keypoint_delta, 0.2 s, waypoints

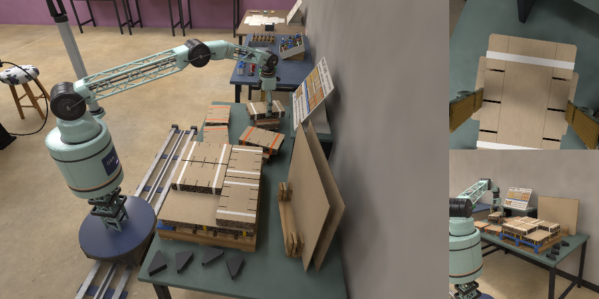R 251 939 1597, 0 100 0, 15 0 -99, 150. Base. Camera 1055, -2 63 78, 100 3 0

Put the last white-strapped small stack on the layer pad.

R497451496504500490497500508 B500500500
